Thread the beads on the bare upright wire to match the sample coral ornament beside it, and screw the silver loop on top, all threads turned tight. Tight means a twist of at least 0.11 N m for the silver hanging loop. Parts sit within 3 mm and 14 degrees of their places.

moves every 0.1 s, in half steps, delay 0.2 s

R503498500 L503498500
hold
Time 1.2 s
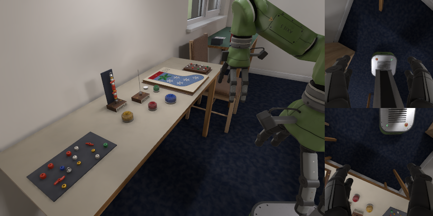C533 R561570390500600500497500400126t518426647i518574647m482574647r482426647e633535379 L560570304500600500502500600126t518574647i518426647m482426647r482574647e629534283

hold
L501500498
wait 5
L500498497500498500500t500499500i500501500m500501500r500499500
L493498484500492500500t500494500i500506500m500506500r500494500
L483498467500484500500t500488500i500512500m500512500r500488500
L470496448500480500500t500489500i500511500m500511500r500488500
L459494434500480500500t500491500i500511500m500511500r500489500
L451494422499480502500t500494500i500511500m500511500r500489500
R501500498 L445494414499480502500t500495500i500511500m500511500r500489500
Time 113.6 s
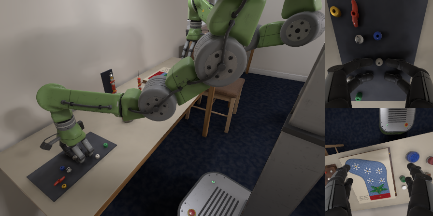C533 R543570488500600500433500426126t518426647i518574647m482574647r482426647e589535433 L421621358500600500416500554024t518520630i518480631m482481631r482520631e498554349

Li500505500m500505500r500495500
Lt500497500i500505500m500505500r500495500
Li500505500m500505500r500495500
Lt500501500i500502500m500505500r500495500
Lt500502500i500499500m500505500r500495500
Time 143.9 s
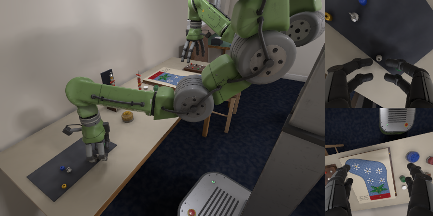C533 R543570488500600500433500426126t518426647i518574647m482574647r482426647e589535433 L443617356500600500484500599024t518520631i518480631m482480631r482520630e520553346

L501506498
hold
hold
Lt500496500i500503500m500503500r500497500
Lt500494500i500505500m500505500r500495500
Lm500505500
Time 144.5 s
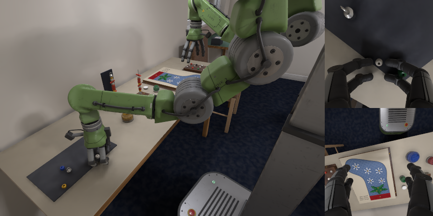C533 R543570488500600500433500426126t518426647i518574647m482574647r482426647e589535433 L443621356500600500484500599024t518520631i518480631m482480631r482520630e520555346

Lt500497500i500505500m500505500r500495500
Lt500498500i500505500m500505500r500495500
Lt500498500i500505500m500505500r500495500
Lt500502500i500499500m500505500r500495500
Lm500505500r500495500
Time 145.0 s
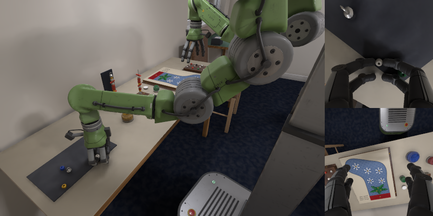C533 R543570488500600500433500426126t518426647i518574647m482574647r482426647e589535433 L443621356500600500484500599012t518514631i518486631m482488631r482512630e520555346

Lm500505500r500495500
Lm500505500r500495500
Lt500497499i500504499m500503498r500498498
Lt500494498i500507497m500506496r500495496
Li500508497
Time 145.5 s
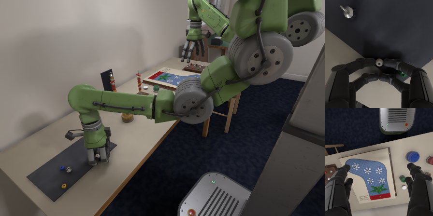C533 R543570488500600500433500426126t518426647i518574647m482574647r482426647e589535433 L443621356500600500484500599014t518516630i518485630m482493631r482507631e520555346

Lr500494497
hold
hold
L503480500
L502458501500498500500
L504438511500490500500
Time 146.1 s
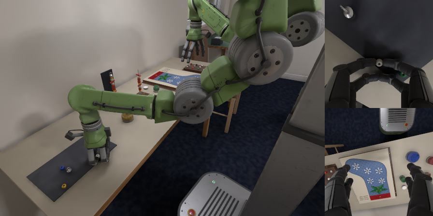C533 R543570488500600500433500426126t518426647i518574647m482574647r482426647e589535433 L443621356500600500484500599010t518514630i518487630m482494630r482506630e520555346

L508428528500484500500
L516436558500480500500
L522452588500478500500
L528464606501478498500
L527468610501480498500
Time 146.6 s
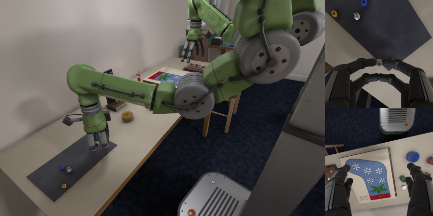C533 R543570488500600500433500426126t518426647i518574647m482574647r482426647e589535433 L445607363499600500475500597010t518514630i518488630m482494630r482506630e520551347

L528470608501480498500
L527470607501480498500
L528470608501478498500
L528470608503478500500
L527468607502480501500
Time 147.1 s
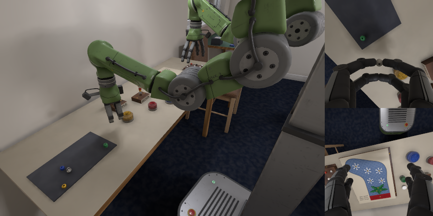C533 R543570488500600500433500426126t518426647i518574647m482574647r482426647e589535433 L452598393500600499455500589010t518514630i518488630m482494630r482506630e517549356

L527468607500480500500
L527466607501480498500
L528464606503478500500
L527462604503478500500
L528458603503480500500
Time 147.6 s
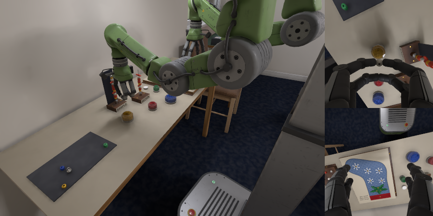C533 R543570488500600500433500426126t518426647i518574647m482574647r482426647e589535433 L459590422500600499439501579010t518514630i518488630m482494630r482506630e511544370

L526452601502480501500
L526448599502480501500
L524452595501480498500
L523458590501478498500
L520474578503478500500
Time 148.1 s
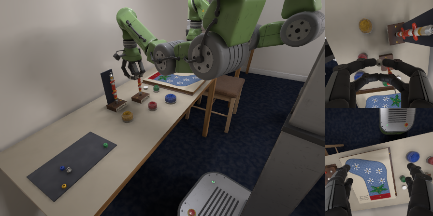C533 R543570488500600500433500426126t518426647i518574647m482574647r482426647e589535433 L466578449500600499425500566010t518514630i518488630m482494630r482506630e507535389

L517492560502480501500
L511504536
L504508517503496500500
hold
L500502497
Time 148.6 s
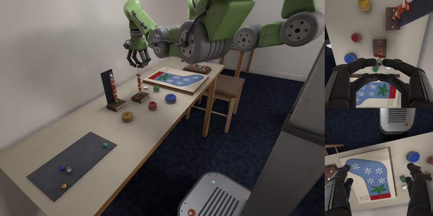C533 R543570489500600500433500426126t518426647i518574647m482574647r482426647e589535433 L470575466500600499416501554010t518514630i518488630m482494630r482506630e506530400

hold
hold
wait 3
L500498494
hold
hold
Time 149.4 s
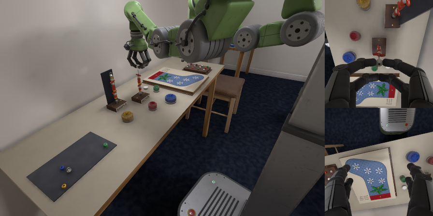C533 R543570489500600500433500426126t518426647i518574647m482574647r482426647e589535433 L470576466500600500416500554010t518514630i518488630m482494630r482506630e506530400

hold
L501502498
L501504498
L501506496
L501506496
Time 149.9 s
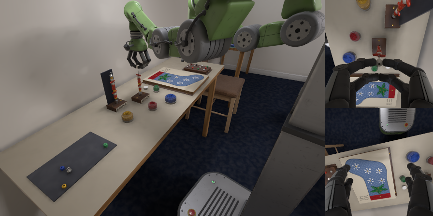C533 R543570489500600500433500426126t518426647i518574647m482574647r482426647e589535433 L470576466500600500416500554010t518514630i518488630m482494630r482506630e506531399

L501510496
L500508497
L500506497
L501500498
hold
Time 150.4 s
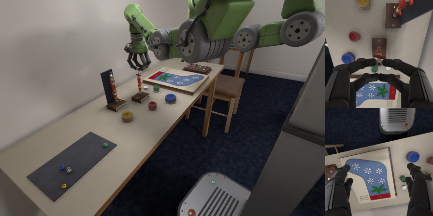C533 R543570488500600500433500426126t518426647i518574647m482574647r482426647e589535433 L470579466500600500416500554010t518514630i518488630m482494630r482506630e506532399

hold
L500512497
L500524497
L500526497
L501518498i500504499m500504498r500496498
Lt500499499i500502499m500501499r500499499
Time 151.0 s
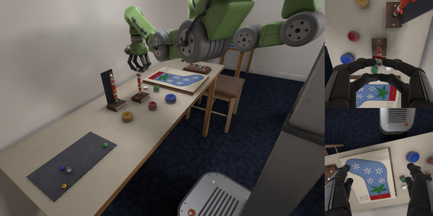C533 R543570488500600500433500426126t518426647i518574647m482574647r482426647e589535433 L470582466500600500416500554010t518514630i518488630m482494630r482506630e506533399

L501502496t500501500i500500499m500499500r500501500
L501498496t500502500i500499500m500499500r500501500
Lt500502500i500498500m500498500r500502500
Lt500502500i500497500m500498500r500502500
Lt500505500i500494500m500493500r500507500
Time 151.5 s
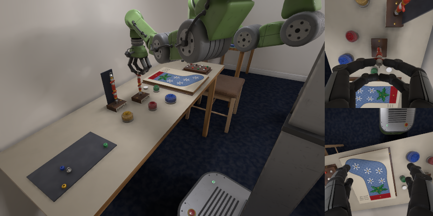C533 R543570489500600500433500426126t518426647i518574647m482574647r482426647e589535433 L470584466500600500416500554013t518515630i518486630m482493631r482508630e506534399

Lm500489500r500511500
Lt500502500i500497500
hold
Lm500497500
hold
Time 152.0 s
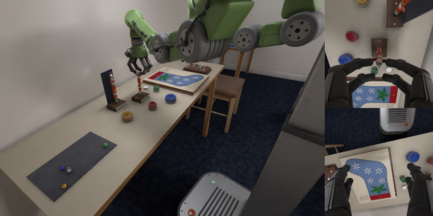C533 R543570489500600500433500426126t518426647i518574647m482574647r482426647e589535433 L470584466500600500416500554023t518520630i518481630m482482630r482518630e506534399

hold
hold
L500480497
L500462494
L497454473500504500500
L493462447500508500500
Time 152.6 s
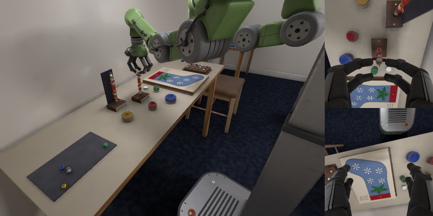C533 R543570489500600500433500426126t518426647i518574647m482574647r482426647e589535433 L470581466500600500416500554023t518520630i518481630m482480631r482519630e506534399

L488480419500510500500
L484502399500512500500
L481516389498512499500
L481522389497512500500
L479524392497512500500
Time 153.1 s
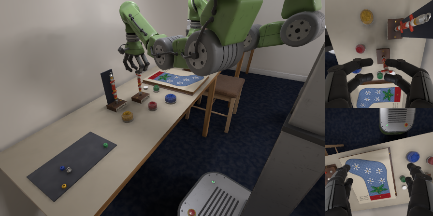C533 R543570488500600500433500426126t518426647i518574647m482574647r482426647e589535433 L467576448500600501421499561023t518520630i518481630m482480631r482519630e508536388

L478524394498512499500
L475524394498510499500
L473526393497510500500
L469526395499512502500
L468526396499512502500
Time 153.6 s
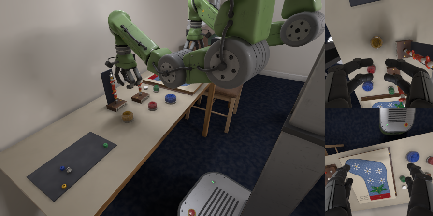C533 R543570488500600500433500426126t518426647i518574647m482574647r482426647e589535433 L461582421500600501427500568023t518520630i518481630m482480631r482519630e512542370

L465526399498510499500
L462528399498510499500
L462528399499512502500
L464528401499512502500
L464526401499510502500
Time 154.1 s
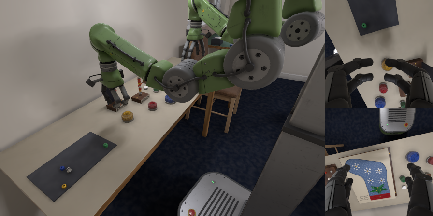C533 R543570488500600500433500426126t518426647i518574647m482574647r482426647e589535433 L451589394500600501434500575023t518520630i518481630m482480631r482519630e515546357

L462526399499510502500
L462526399499510502500
L463526402497512500500
L464526401497512500500
L464526401499510502500
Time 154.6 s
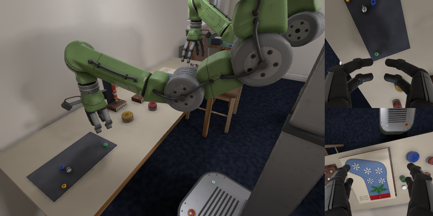C533 R543570488500600500433500426126t518426647i518574647m482574647r482426647e589535433 L440597366500600501443500582023t518520630i518481630m482480631r482519630e514548349

L463526402499510502500
L463526402499510502500
L466524405499512502500
L468522412499512502500
L473524430499510502500
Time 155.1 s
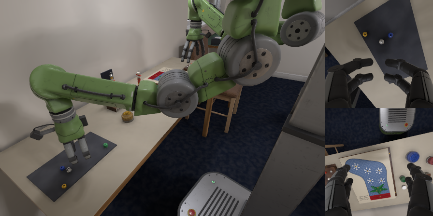C533 R543570488500600500433500426126t518426647i518574647m482574647r482426647e589535433 L430605341501600500451500587023t518520630i518481630m482480631r482519630e507548343

L480526449499510502500
L492524472
L499516489
L501508498
hold
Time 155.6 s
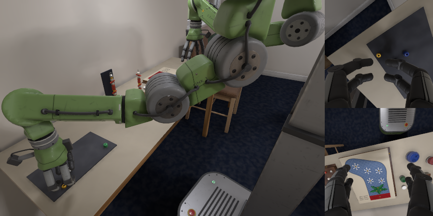C533 R542570488500600500433500426126t518426647i518574647m482574647r482426647e589535433 L426611329501600500458500591023t518520630i518481630m482480631r482519630e502548339

hold
hold
L501498498
L501500498
L503510500
L504522501
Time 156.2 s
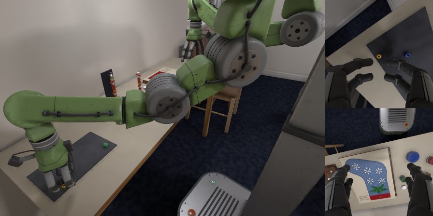C533 R543570488500600500433500426126t518426647i518574647m482574647r482426647e589535433 L426612329500600500457500591023t518520630i518481630m482480631r482519630e502549339

L504536501
L504542501
L503534500
L501518498
hold
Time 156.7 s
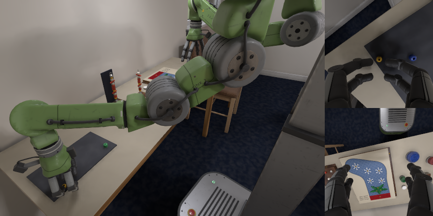C533 R543570488500600500433500426126t518426647i518574647m482574647r482426647e589535433 L426619329500600500457500591023t518520630i518481630m482480631r482519630e502551339

L503500500
hold
L503500500t500497500i500502500m500503500r500498500
Lt500495500i500504500m500505500r500496500
Li500504500
Lt500497501i500504501m500505500r500496501
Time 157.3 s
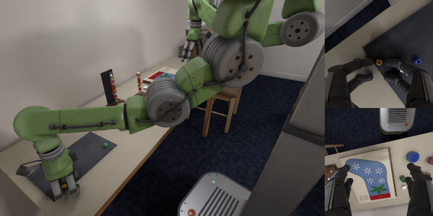C533 R543570488500600500433500426126t518426647i518574647m482574647r482426647e589535433 L426621329500600500457500590020t518518630i518482630m482482631r482519630e502551339

Lt500498501i500504501m500505500r500496501
Lt500497500i500504500m500505500r500496500
Lt500497500i500505500m500505500r500495500
Lt500501500i500501500m500505500r500495500
Lm500505500r500495500
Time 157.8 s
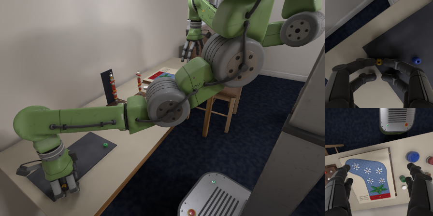C533 R543570488500600500433500426126t518426647i518574647m482574647r482426647e589535433 L426621329500600500457500590011t518513631i518487631m482488631r482513630e502551339

Lm500505500r500495500
Lr500495500
Lt500496499i500505498m500504497r500497498
Lt500493497i500510495m500508494r500493495
Lt500491495i500513493m500511491r500490492
hold
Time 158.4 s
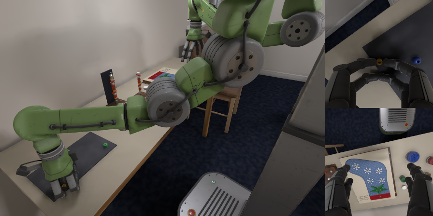C533 R543570488500600500433500426126t518426647i518574647m482574647r482426647e589535433 L426621329500600500457500590009t518513630i518488630m482494631r482507630e502551339

Lt500492496i500512494m500512493r500489494
Lm500511494
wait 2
L503482500
L503462500
L503438508500496500500
L509426523500492500500
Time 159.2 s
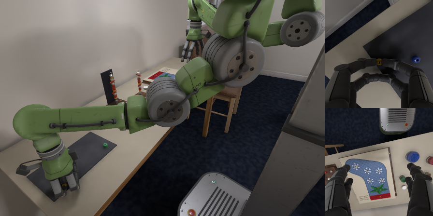C533 R542570488500600500433500426126t518426647i518574647m482574647r482426647e589535433 L426618329500600500457500591007t518512630i518489630m482495630r482506629e503551339

L520434554500490500500
L528450582500488500500
L533462600501488498500
L534468605501488498500
L535470604501490498500
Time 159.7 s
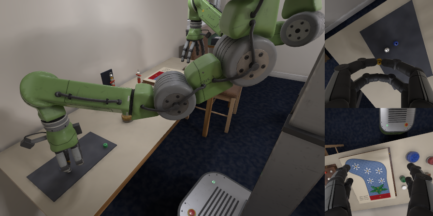C533 R543570488500600500433500426126t518426647i518574647m482574647r482426647e589535433 L430604341499600499450500587007t518512630i518489631m482495630r482506629e507549342

L534470602501490498500
L534470602501490498500
L534470602501488498500
L536470602500488500500
L534470602502490501500
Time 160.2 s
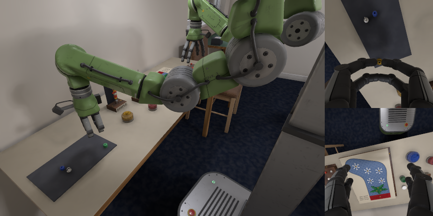C533 R543570488500600500433500426126t518426647i518574647m482574647r482426647e589535433 L440596371500600499441500581007t518512630i518489631m482495630r482506629e513548351

L534470602503490500500
L534470602501488498500
L535470601501488498500
L535470601503490500500
L535470601503490500500
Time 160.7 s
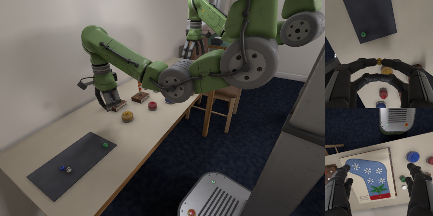C533 R543570488500600500433500426126t518426647i518574647m482574647r482426647e589535433 L448588398500600499433500574007t518512630i518489631m482495630r482506629e512545359

L533470600501490498500
L533472600501490498500
L534472602500488500500
L534472602502488501500
L534472602503490500500
